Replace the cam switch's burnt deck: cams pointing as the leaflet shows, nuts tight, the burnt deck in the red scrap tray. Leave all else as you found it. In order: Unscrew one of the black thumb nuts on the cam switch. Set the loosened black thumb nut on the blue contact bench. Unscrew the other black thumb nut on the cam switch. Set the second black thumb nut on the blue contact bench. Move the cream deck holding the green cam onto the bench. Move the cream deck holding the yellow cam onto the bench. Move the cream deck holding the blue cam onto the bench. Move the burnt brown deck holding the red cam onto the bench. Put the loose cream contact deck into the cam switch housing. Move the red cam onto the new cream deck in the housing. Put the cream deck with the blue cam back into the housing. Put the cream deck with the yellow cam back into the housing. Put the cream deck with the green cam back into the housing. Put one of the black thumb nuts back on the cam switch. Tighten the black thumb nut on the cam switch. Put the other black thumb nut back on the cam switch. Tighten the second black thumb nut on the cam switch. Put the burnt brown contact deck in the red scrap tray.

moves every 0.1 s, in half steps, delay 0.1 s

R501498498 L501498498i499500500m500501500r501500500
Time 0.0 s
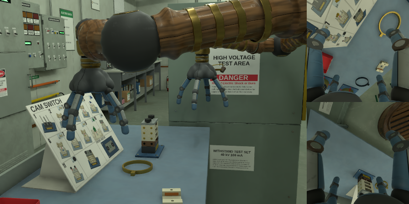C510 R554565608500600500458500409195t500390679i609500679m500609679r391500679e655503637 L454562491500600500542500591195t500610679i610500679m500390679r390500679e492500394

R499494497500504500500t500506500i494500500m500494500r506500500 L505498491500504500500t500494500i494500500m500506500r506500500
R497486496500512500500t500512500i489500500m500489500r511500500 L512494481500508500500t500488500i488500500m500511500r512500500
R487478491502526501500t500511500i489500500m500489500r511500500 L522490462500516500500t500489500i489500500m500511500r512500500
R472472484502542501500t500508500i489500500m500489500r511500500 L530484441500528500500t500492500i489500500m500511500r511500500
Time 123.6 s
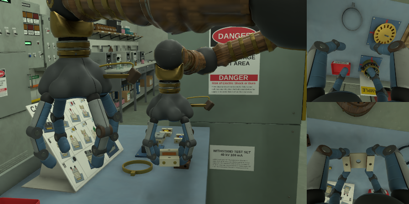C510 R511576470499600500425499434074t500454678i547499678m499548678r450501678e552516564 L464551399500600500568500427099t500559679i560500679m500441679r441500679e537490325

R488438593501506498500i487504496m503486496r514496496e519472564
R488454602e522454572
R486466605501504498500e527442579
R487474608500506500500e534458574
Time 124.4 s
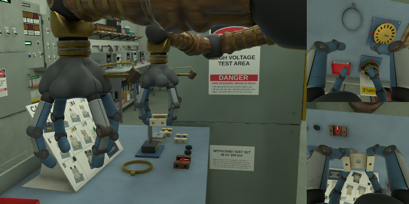C510 R504561514500600499421500439074t500454678i547499678m499548678r450501678e565503596 L464551399500600500568500427099t500559679i560500679m500441679r441500679e538490325

R488498611502504501500i488505497m504486496r514495496e544492550
R488498611e542492544
R486498610500504500500e543492543
R486498610e538492535
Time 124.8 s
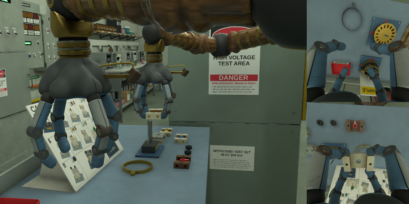C510 R501561538500600500419500441074t500454678i547499678m499548678r450501678e576502608 L464551399500600500568500427099t500559679i560500679m500441679r441500679e538490325

R488498611502504501500e537492533
R488498611502506501500e535492529
R487504604
R489514591
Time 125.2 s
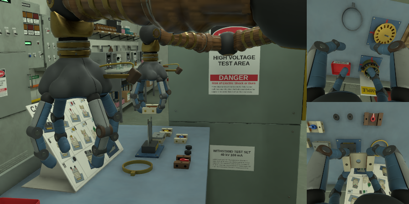C510 R498561562500600499417500444074t500454678i547499678m499548678r450501678e586500616 L464551399500600500568500427099t500559679i560500679m500441679r441500679e538490325

R494522564502502501500
R499526533
R503520508
R502510501i487506496m505486496r514494496
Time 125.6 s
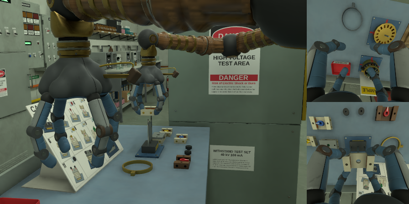C510 R496566574500600500417500444074t500454678i547499678m499548678r450501678e590502619 L464551399500600500568500427099t500559679i560500679m500441679r441500679e538490325

hold
hold
hold
R506502501500502500500
R506506501500504500500
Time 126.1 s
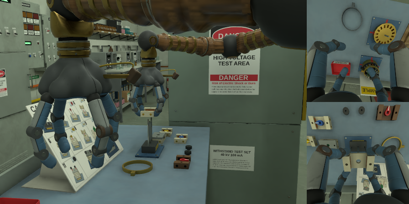C510 R496567574500600500417500444074t500454678i547500678m499548678r450501678e590503619 L464551399500600500568500427099t500559679i560500679m500441679r441500679e538490325

R504510500
R504514502e497504496
R504516502e497504496
R504512502e497506496
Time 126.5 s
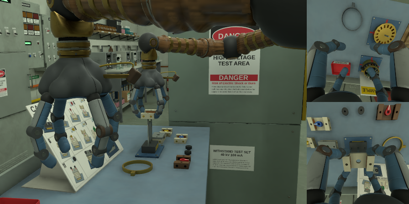C510 R496569574500600500416500446074t500454678i547500678m499548678r450501678e591504619 L464551399500600500568500427099t500559679i560500679m500441679r441500679e538490325

Re495502497
R502500501
hold
Rm506486495
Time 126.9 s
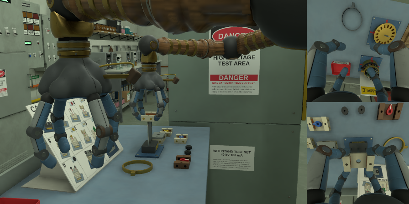C510 R496571574500600500416500446074t500454678i547500678m499548678r450501678e591505619 L464551399500600500568500427099t500559679i560500679m500441679r441500679e538490325

R504500500
R504512502
R504526502
R502544501
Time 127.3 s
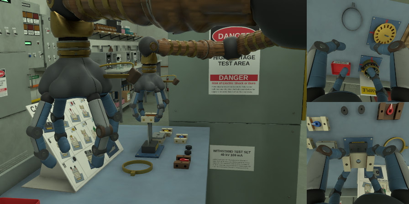C510 R496574574500600500416500446074t500454678i547499678m499548678r450501678e591505618 L464551399500600500568500427099t500559679i560500679m500441679r441500679e538490325

R502558501
R504564500
R504564502e501528489
R504558500e498522490
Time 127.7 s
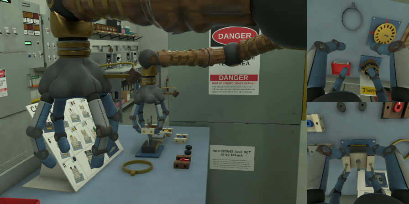C510 R496587574500600500416500446074t500454678i547499678m499548678r450501678e592512617 L464551399500600500568500427099t500559679i560500679m500441679r441500679e538490325

R502550501m507486496r514493496
R502536501
R503522499
R504508500
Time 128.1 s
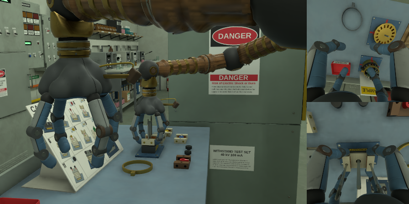C510 R496597574500600500416500446074t500454679i547499678m499548678r450501678e592517615 L464551399500600500568500427099t500559679i560500679m500441679r441500679e538490325

hold
R504500502
hold
R502500501t500507498i490504497m504489497r511496497
Rt500502499i497502499m502496499r504498499
R502500501500502500500t500499500i501500500m500501500r499500500
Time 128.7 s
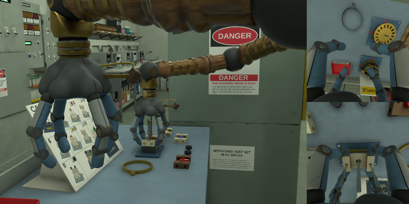C510 R496597574500600500416500446075t500454679i547499678m499548678r450501678e592518615 L464551399500600500568500427099t500559679i560500679m500441679r441500679e538490325

Rt500499500i501500500m500501500r499500500
R502498501t500499500i502501500m500502500r498499500
R502486501t500498500i502501500m500502500r498499500
R504470502t500493500i506501500m501506500r494499500
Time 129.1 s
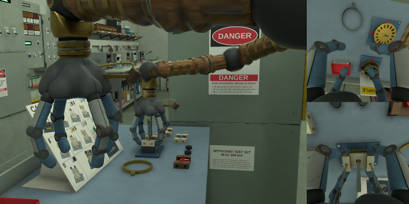C510 R496597574500600500415500447079t500452679i549499679m499550678r448501679e592518615 L464551399500600500568500427099t500559679i560500679m500441679r441500679e538490325

R504440502t500486500i511501500m501512500r488499500
R503414499t500489500i510501500m501510500r490499500e490454511
R502394501m501506500r495500500
R503388499t500499500r501500500
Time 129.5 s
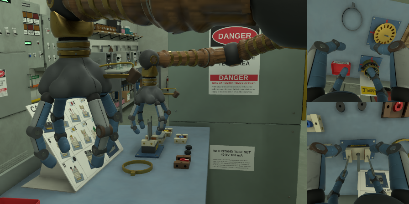C510 R496582574500600501415500447102t500439679i560500679m500561679r437500679e592512617 L464551399500600500568500427099t500559679i560500679m500441679r441500679e538490325

R506386496e487444507
R514396487498502499500e490448506
R536430460498514499500e495476502
R559472429498524499500e502502501
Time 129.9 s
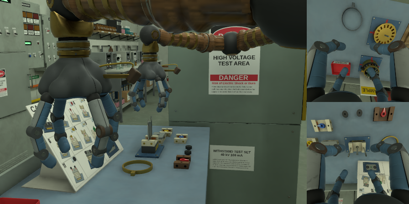C510 R498559572499600500414499448103t500439679i561500679m500561679r439500679e591500620 L464551399500600500568500427099t500559679i560500679m500441679r441500679e538490325

R568500416500528500500
R568516416501530498500
R565528417499534497500
R564540420496536498500e497544485
